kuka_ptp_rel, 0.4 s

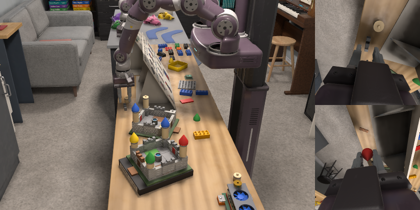R joints -8 27 24 92 0 36 103, 467 -132 219, 1 0 -100, -100 9 -1, 30. L joints -13 58 19 80 1 22 -69, 483 89 53, 0 -1 -100, -99 -14 0, 34. Torso joints 806. Base. Camera 409 1455 770, -5 -87 -48, -100 6 0

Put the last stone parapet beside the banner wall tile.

R: PTP_REL {A1 -0.02, A2 0.08, A3 -0.03, A4 -0.10, A5 0.00, A6 0.06, A7 0.02}
R: GRIP(0.2)
L: PTP_REL {A1 0.11, A2 2.21, A3 0.04, A4 -1.65, A5 0.05, A6 -0.51, A7 -0.16}
L: GRIP(26.0)
